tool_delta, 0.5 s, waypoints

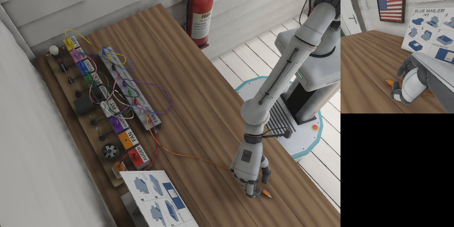R 335 1080 254, 44 83 -35, -60 -1 -80, 9, tips 24 45 155, 25 89 157, 9 61 105, -14 57 94, -31 55 84. Base. Camera 1119, 0 89 46, 100 0 0

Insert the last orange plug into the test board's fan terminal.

R497500551493499509501t500500500i500499500m500500500l500500500 B500500500
